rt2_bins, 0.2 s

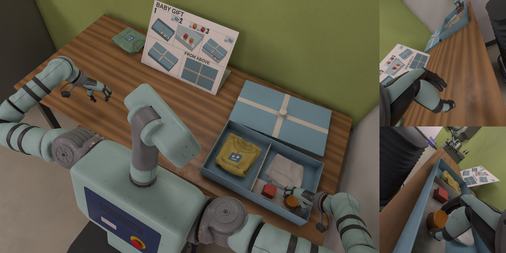R 369 -420 38, 2 6 -100, 33 94 6, 37, tips 13 13 104, 18 63 105, 4 63 105. L 339 415 103, 0 0 -100, -66 75 0, 32, tips 13 -17 105, 18 -62 106, 3 -62 105. Base. Camera -125 -200 994, 51 22 -83, 49 -87 7

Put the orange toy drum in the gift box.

0 128 128 126 128 128 128 184 128 128 128 128 128 128 128 128 128 128 128 128 128 128 128 152 128 128 128 128 128 128 128 128 128 128 128 128
